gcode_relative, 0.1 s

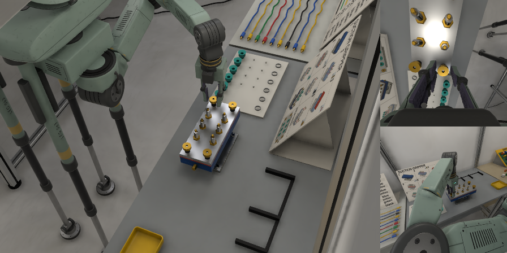R 526 165 969, 0 0 -100, -97 -25 0, 32. Base. Camera 1073 -720 2029, -39 53 -75, 85 52 -8

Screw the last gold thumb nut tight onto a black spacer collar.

G91 G1 X0.0 Y0.0 Z0.0 A0.1 B0.2 C6.0 S32.3
